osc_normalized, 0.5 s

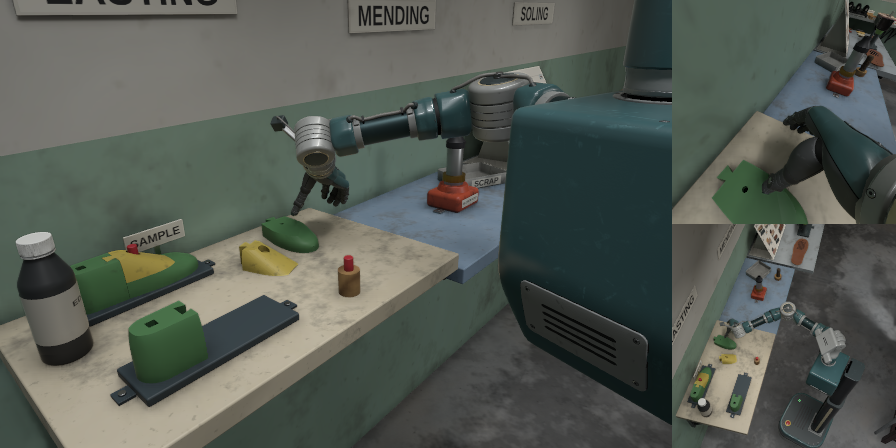R 738 -35 63, 43 17 -89, 37 -93 0, 95, tips 15 -9 124, 21 102 125, 4 102 126, -13 103 122, -28 102 103. Base. Camera -136 427 413, 80 -47 -38, -53 -85 -4

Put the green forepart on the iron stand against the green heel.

[-0.060, 0.315, 0.005, -0.002, -0.007, -0.186, -0.98, 0.000, 0.000, 0.000, 0.000, 0.000, 0.000, 0.000, 0.000, 0.000, 0.000, 0.000, 0.000, 0.000, 0.000, 0.000, 0.000, 0.000, 0.000]
